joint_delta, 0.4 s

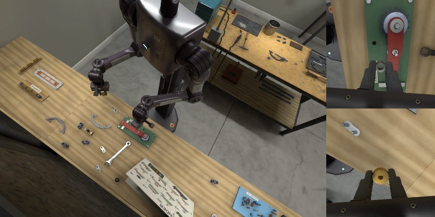R joints -10 -2 8 101 -51 -90 -10, 376 -211 919, 0 -1 -100, 79 -61 1, 26. L joints -16 8 -28 107 47 -89 80, 326 141 917, 0 -1 -100, 99 16 0, 16. Torso joints 942. Base. Camera 538 428 1967, -36 -24 -90, -74 67 11

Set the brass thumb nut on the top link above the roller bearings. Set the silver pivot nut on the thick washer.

R497499486503505499508490 L501462615490606498598492 B500500500
